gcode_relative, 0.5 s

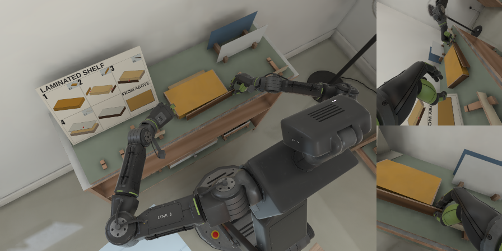R 453 -148 47, 7 39 -92, 100 -4 6, 0, tips 16 38 123, 22 53 126, 7 52 125, -10 43 56, -22 42 51. L 455 217 167, 51 -18 -84, -9 96 -26, 34, tips 15 -22 124, 23 -71 126, 6 -72 125, -10 -40 66, -21 -39 59. Base. Camera 24 417 1222, 30 -23 -93, -50 -86 5

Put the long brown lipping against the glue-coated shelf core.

T1 G91 G1 X-3.9 Y-0.5 Z5.6
T2 G91 G1 X0.3 Y0.1 Z-0.2 A0.0 B0.0 C0.0 S33.9
